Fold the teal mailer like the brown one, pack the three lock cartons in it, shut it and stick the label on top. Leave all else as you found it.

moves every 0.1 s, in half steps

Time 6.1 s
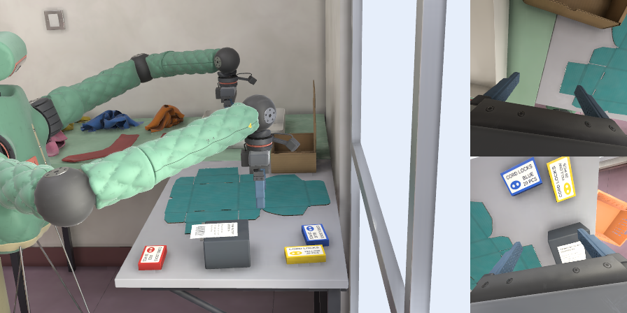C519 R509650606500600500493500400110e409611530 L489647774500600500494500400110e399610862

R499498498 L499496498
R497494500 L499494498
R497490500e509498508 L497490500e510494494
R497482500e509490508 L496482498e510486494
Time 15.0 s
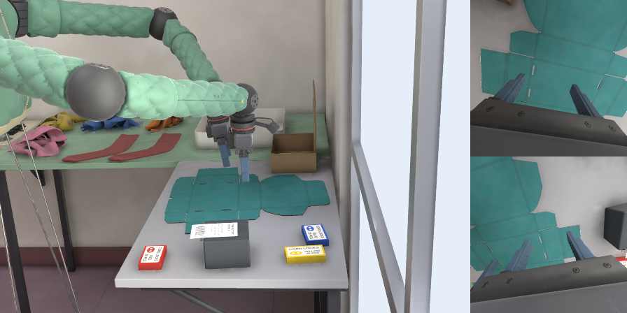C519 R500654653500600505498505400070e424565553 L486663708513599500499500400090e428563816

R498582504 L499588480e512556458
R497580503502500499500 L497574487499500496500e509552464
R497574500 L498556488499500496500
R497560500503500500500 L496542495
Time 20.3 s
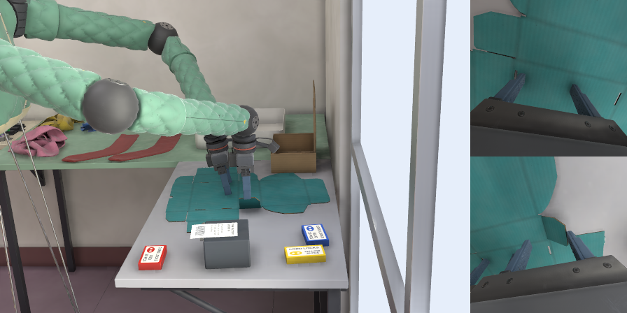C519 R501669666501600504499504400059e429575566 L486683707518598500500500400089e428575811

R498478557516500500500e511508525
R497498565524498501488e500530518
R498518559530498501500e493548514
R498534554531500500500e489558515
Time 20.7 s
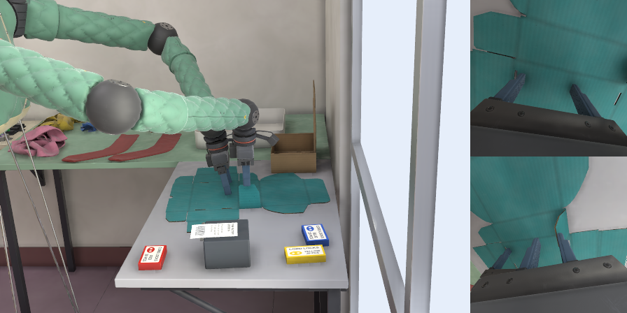C519 R501667679500598519500519402035e430577569 L486683707518598500500500400089e428575811

R498550544528500500500e485564513
R497550537526500499500e486558514
R498538523517500499500e490546516
R495522510
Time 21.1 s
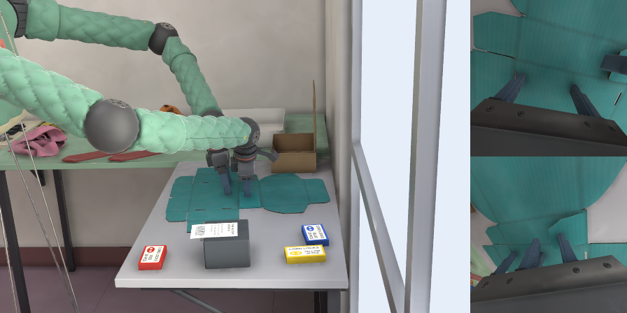C519 R501677685500594534500534406036e427587570 L486683707517599500500500400089e428575811

R492480491498502494500
R489438468492502491500
R474424444491502489500
R454438429491502489500e475456427 L498516501500500500500
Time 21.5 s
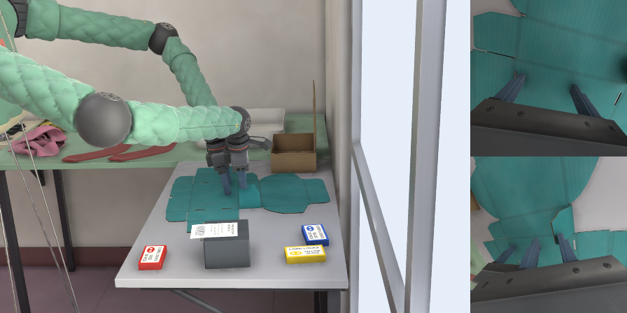C519 R496666677507596528501528404036e425582562 L486683707517598500500500400089e428575811

R432456429491502489500e467464423 L494518500500500513500
R421468441491502489500e465476433 L487520500499500527500
R408486465491502489500e467490449 L474520501500500534500
R399496491491502489514e477500470 L462520501501500536500
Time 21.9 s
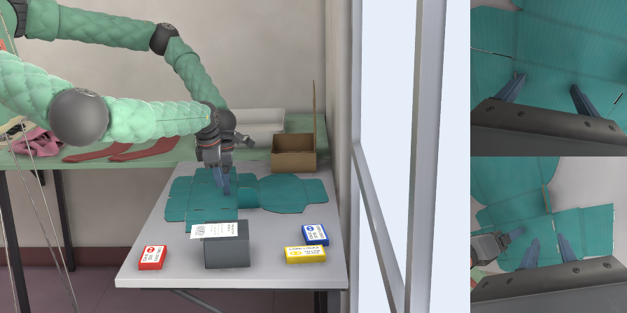C519 R479661667516596522502522403036e417575546 L484683707498600500500500400090e429575809

R391502511491502489500e486510486 L450518503500500537500
R391506519491502489500e492518496 L443518504500500537500
R390508522491502489500e497522505 L439518502499500540500
R392512521488502489500 L440518501501500541500
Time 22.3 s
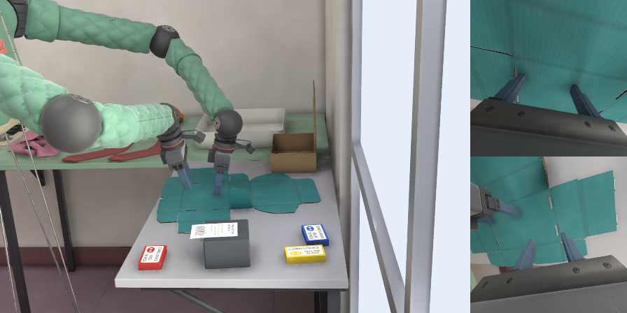C519 R456663670525596515501515401050e414578543 L475682707474597500501500400090e430577807

R393512522490502488500 L445520500501500541500
R396518525491500489500e502540521 L449520501501500541500
R397530527491500489500e507546536 L457520502501502541500
R408540528491502489500e509552545 L467520501498502538500
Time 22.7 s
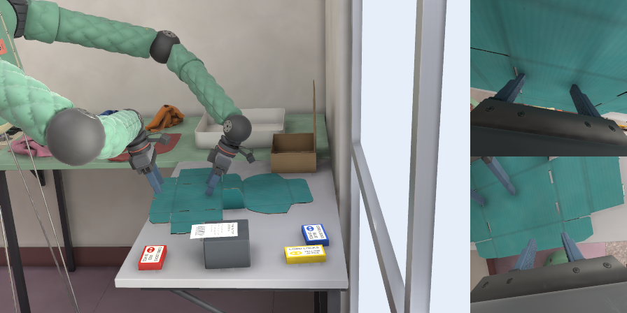C519 R437667674532594509502509400050e414586547 L469682707453588500501500400090e430581803

R415550530491502489500e507562552 L474522501499500527500
R429552528491502489500e505562553
R443546525490502488500e505556553 L480522501
R459534519491502489500e505544546
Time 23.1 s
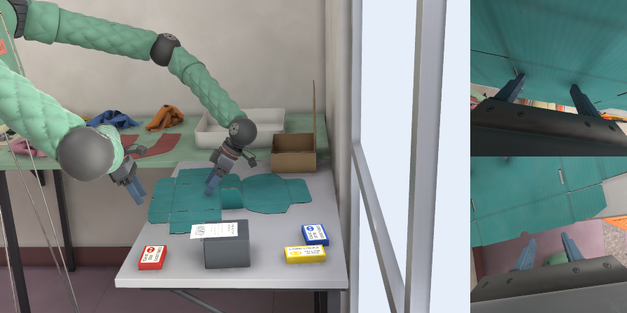C519 R420679681541591501500501400050e415599558 L468682707444583500501500400090e431583800

R475520511495502494500e503524526
Re502506509
hold
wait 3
R498500501
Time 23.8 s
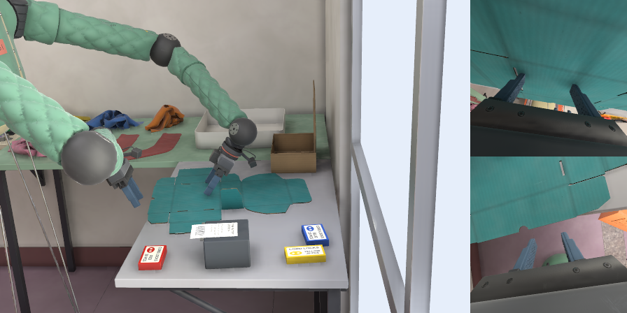C519 R418680681542591500500500400050e415602562 L468682707444583500501500400090e431583800

hold
hold
hold
R515518493500496500500
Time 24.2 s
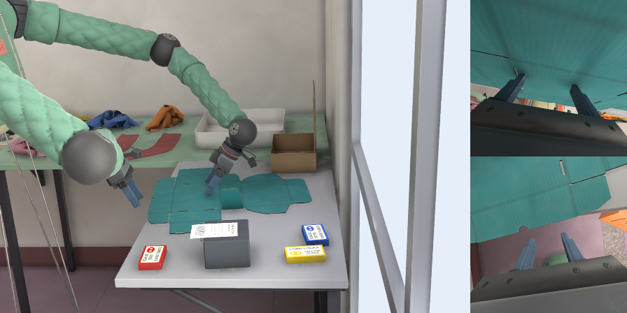C519 R419681682542591500500500400050e415602562 L468682707444583500501500400090e431583800

R527536488500492500500
R522538489
R512530495e498502501
R511510501
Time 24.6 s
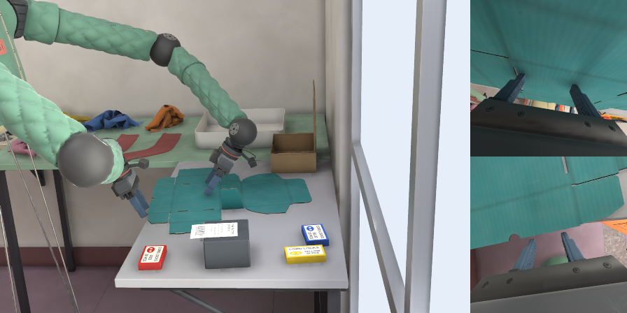C519 R423689680542591501503500400050e414603560 L468682707444583500501500400090e431583800

R518490503
R514468501
R508454501
R513448500499500498500e513472497
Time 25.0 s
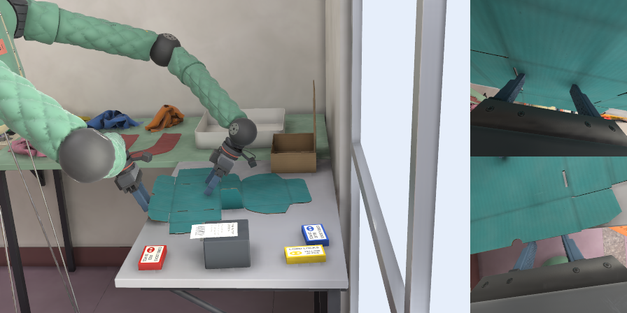C519 R426682680542591501503500400050e415600559 L468682707444583500501500400090e431583800

R518450500e517466499
R530450501e516464497 L483522501
R539452503500500500500e515466496
R555458503501500504500e516464497
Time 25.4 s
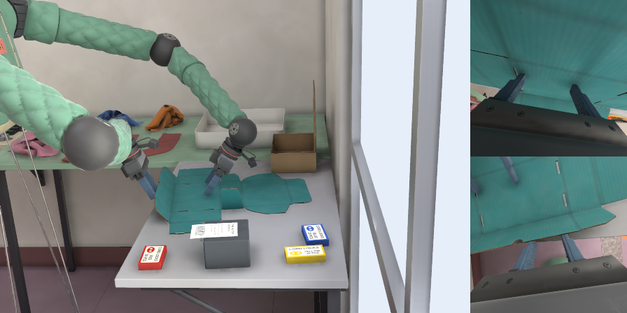C519 R432673680541591501503499400050e418593559 L468682707444583500501500400090e431583800

R561472504501500510500e517466501
R568486503499500514500e517470504
R571504503500500518500e515478511
R565518503498502520500
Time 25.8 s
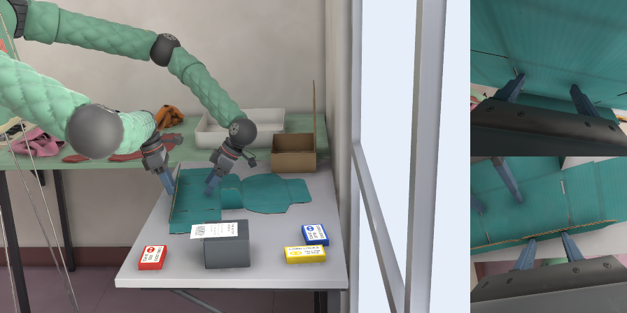C519 R445671681532595501504500400050e421587559 L468682707444583500501500400090e431583800

R552530500498502520500
R537538500500500518500
R523536499500500513500
R499508498500502506500e504502507
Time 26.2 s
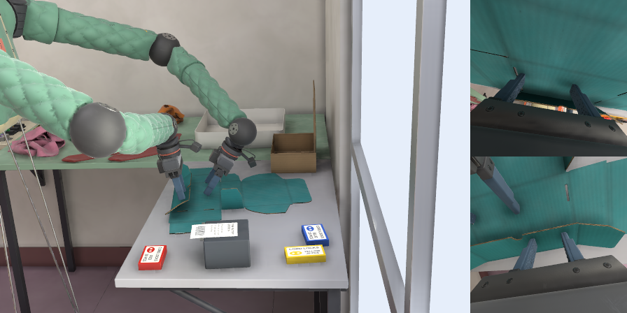C519 R452676681518598501504500400049e422587562 L468682707444583500501500400090e431583800

R472478498e502490496
R440470493e494494484
R417472489500500500500e486502478
R410490471e477508467
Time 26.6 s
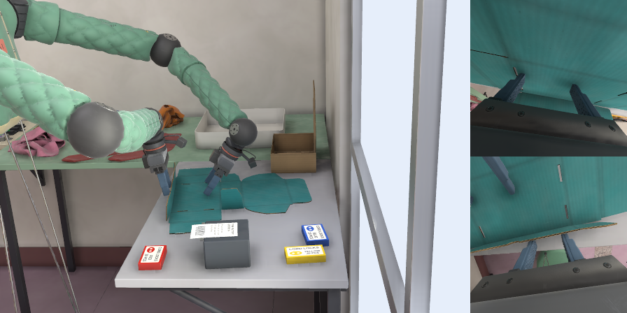C519 R439671679518598500503500400050e421586558 L468682707443582500501500400090e431583800

R422506454e468508456
R446516433e458502441
R474516417e452490431
R491514408e447482424
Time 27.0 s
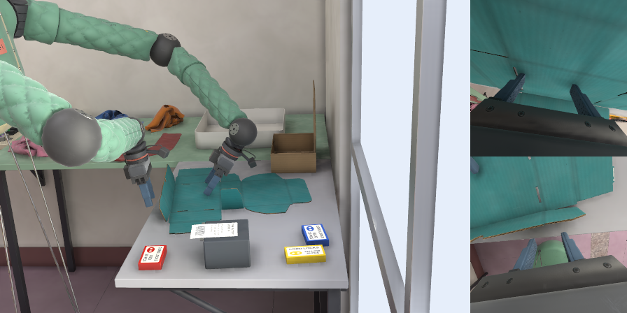C519 R430675664518598500503500400050e412586546 L468682707443582500501500400090e431583800

R499514412e448480429
R503522426e456490448
R506528448e473494468
R505518475e489500491
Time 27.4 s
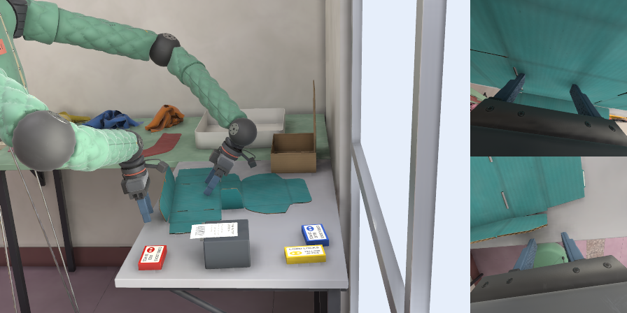C519 R430680649518598500503500400050e403583533 L468682707443582500501500400090e431583800

hold
hold
hold
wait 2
R500496503
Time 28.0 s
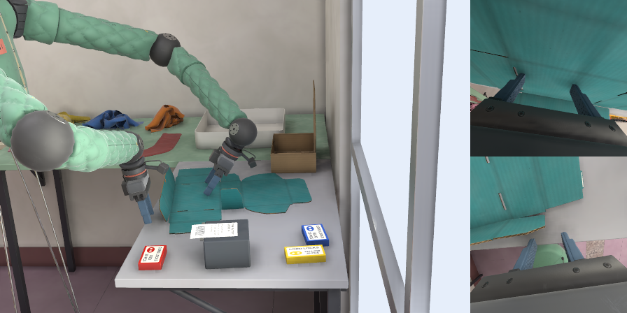C519 R431680649518598500503500400050e402583533 L468682707443582500501500400090e431583800

hold
hold
hold
R526504491
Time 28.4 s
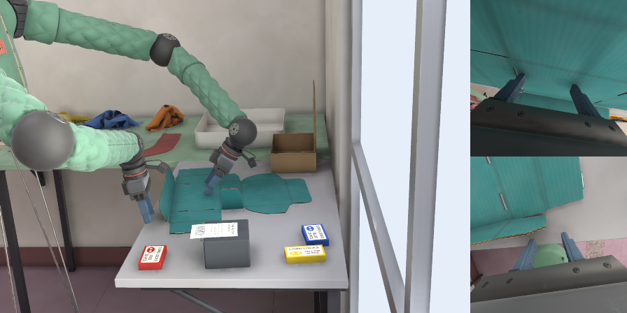C519 R431680649518598500503500400050e402583533 L468682707443582500501500400090e431583800

R557510481
R574506485
R572500499e525488521
R572498523e542492540
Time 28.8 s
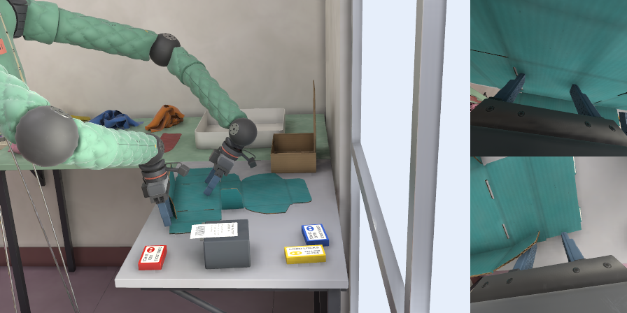C519 R447681647518598500503500400050e404581534 L468682707443582500501500400090e431583800

R568498550
R546498573500500503500
R520498583499500508500
R492496577499500514500e546516571
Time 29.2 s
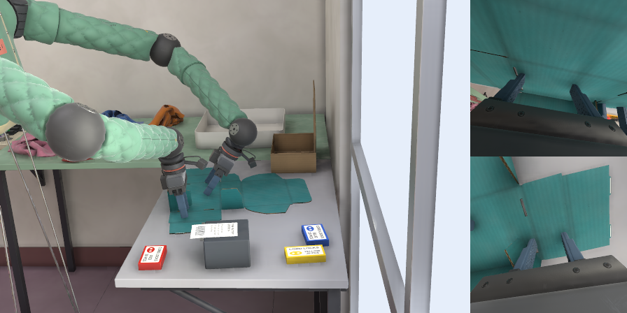C519 R455682662513599500504500400049e414583546 L468682707443582500501500400090e431583800

R473496567499500517500e537512560
R462498548499500517500e523514543
R464498528500500516500e512512527
R500492487502500512500e499498496
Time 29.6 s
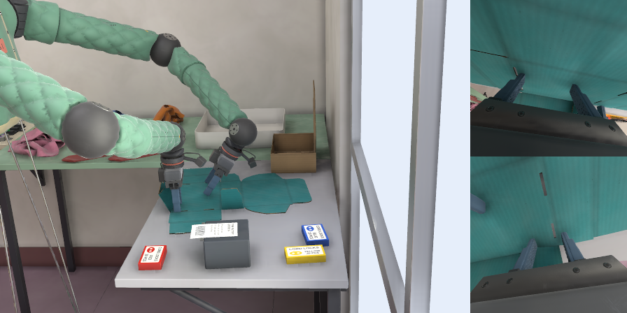C519 R449681671502600499504499400049e419585555 L468682707443582500501500400090e431583800

R539484444504500505500e483482464
R549482412e468476441
R538482400504500499520e460470431
R529488397504500499500
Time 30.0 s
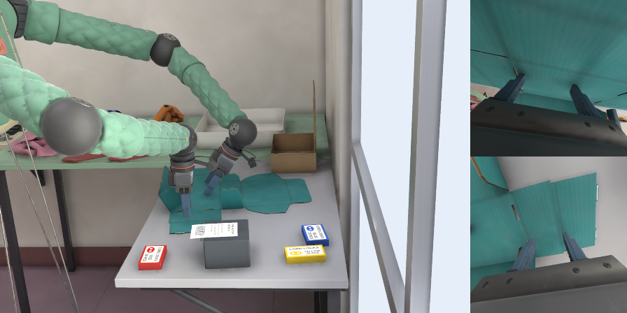C519 R458678652500600503504503400066e413579544 L468682707443582500501500400090e431583800

R525494408506500500500
R522498424
R516498445503500500500
R510498471
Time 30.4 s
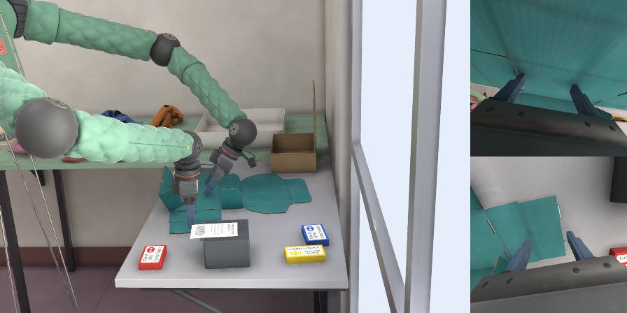C519 R462678637500600506504506400070e405576533 L468682707443582500501500400090e431583800

hold
hold
hold
R501512502e510506512
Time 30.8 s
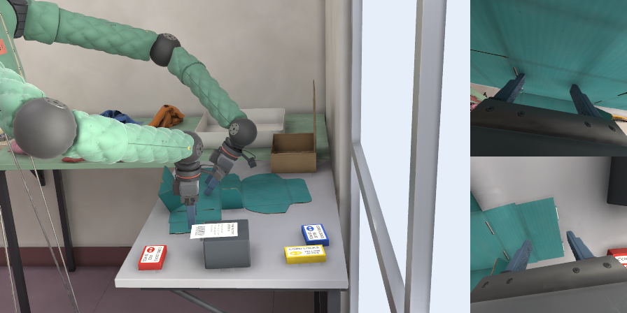C519 R462678637500600506504506400070e404576532 L468682707443582500501500400090e431583800

R503526503e513512518
R502526506
R499520511
R497510518
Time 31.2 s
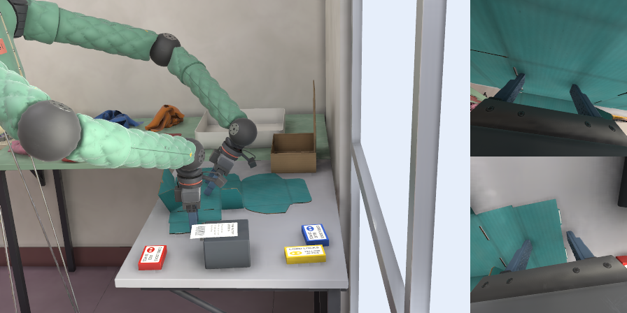C519 R463683638500600506504506400070e405578534 L468682707443582500501500400090e431583800

R497502524
R497496521
R499490514
R499484511
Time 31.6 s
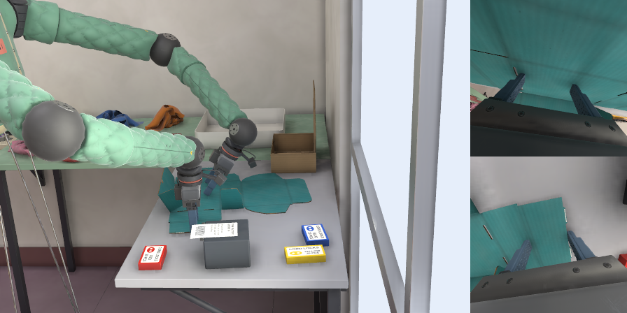C519 R463683640500600504503504400072e407579536 L468682707443582500501500400090e431583800

R499480511
R499478514
R497476515
R498472520
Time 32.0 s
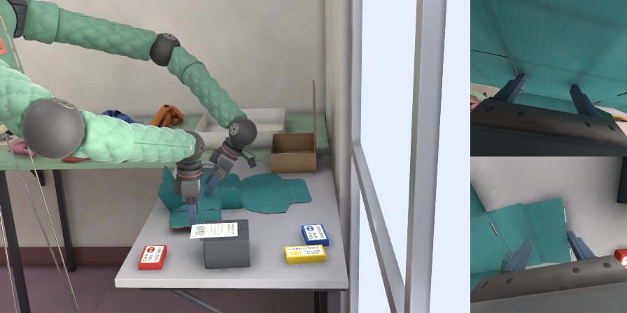C519 R463678641500600504503504400072e407577535 L468682707443582500501500400090e431583800

R498470523
R498468528e513490510
R497468531506498500494
R497470537513498500500
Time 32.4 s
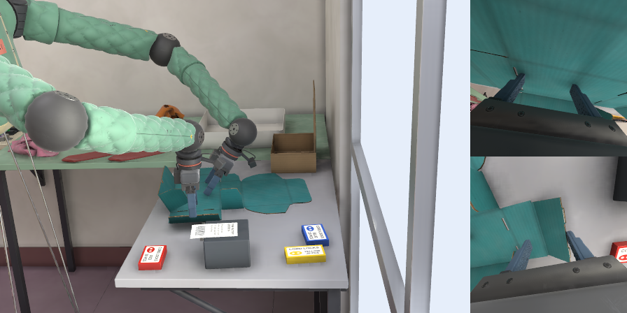C519 R463672644499600504503504400069e409574536 L468682707443582500501500400090e431583800

R497472539523498499493
R498478538531498500500
R497492534531500500496
R497522531521500500500
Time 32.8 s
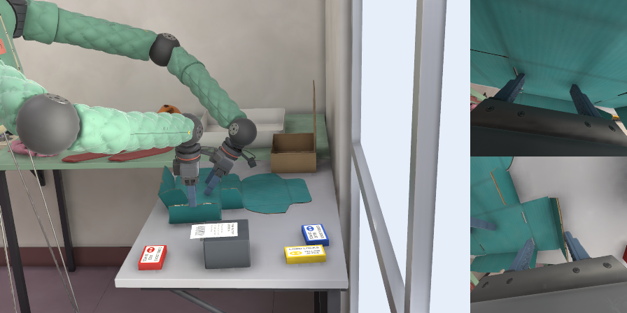C519 R463667650500598520503520402060e406575533 L468682707444583500501500400090e431583800

R498556528
R499562524e508540525
R497544518e510524521
R497506515
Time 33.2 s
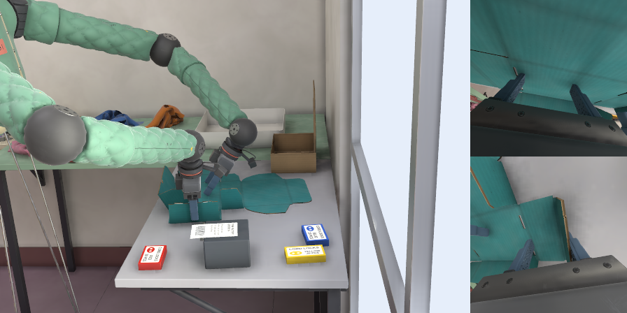C519 R463679654499597523504523403061e407581537 L468682707443582500501500400090e431583800

R495472519503500500505
R494446534
R495440546
R495446559
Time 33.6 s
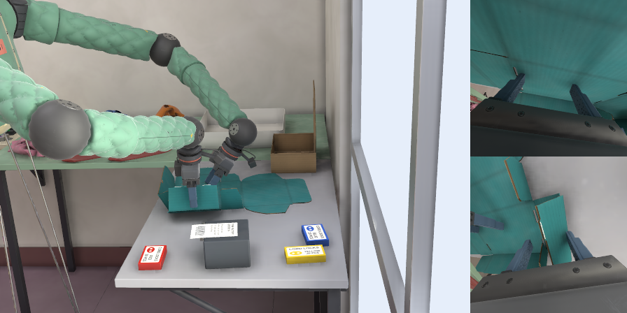C519 R462668660499597523503523403067e409579538 L468682707443582500500500400090e431583800

R494454568e536492540
R494470573
R495478578500498500483
R495480575489500499500
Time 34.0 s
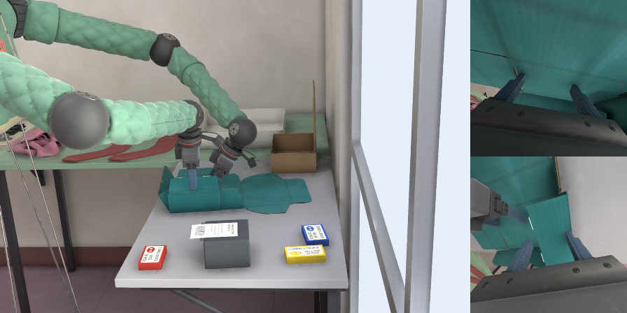C519 R462662675499598521504521402066e417577547 L468682707443582500500500400090e431583800

R494472573477500498474
R494454573477500498500e564474595
R496448566483500499500e555466584
R494484534489500499500e529492554
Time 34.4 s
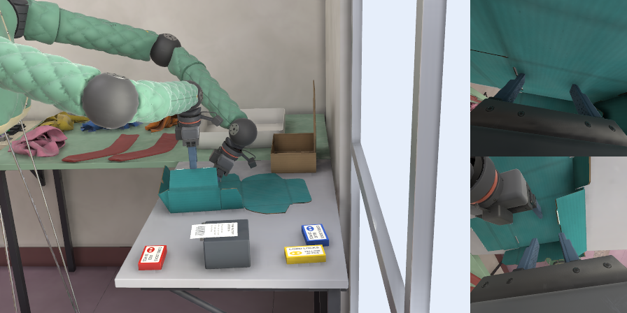C519 R461654689500600506504506400040e429572565 L468682707443582500500500400090e431583800

R493528501493498501500e508516525
R493560480496500501500
R497570474496500498500
R497576474
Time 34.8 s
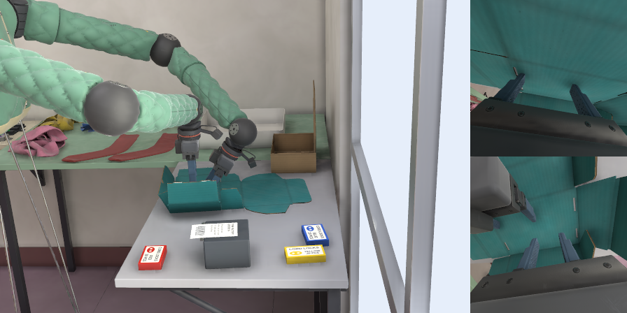C519 R460667685500600502504502400040e429577567 L468682707443582500500500400090e431583800

R498574476496500498500e491536505
R498566479e494530508
R498552486497500500530e496524511
R498544488497500500500
